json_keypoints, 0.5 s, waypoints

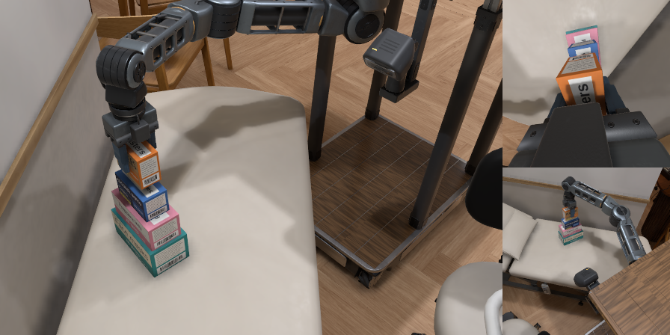R 1012 -18 282, 0 -1 -100, 100 -7 0, 53. Camera 1399 721 1004, -51 -52 -68, -72 69 1
{"arm": {"points": [1011.7, -17.0, 402.2, 975.4, -15.9, 282.1, 1048.6, -20.8, 282.3]}}

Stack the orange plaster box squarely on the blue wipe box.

{"arm": {"points": [1012.8, -17.1, 383.2, 977.9, -16.0, 263.0, 1048.5, -20.8, 263.3]}}
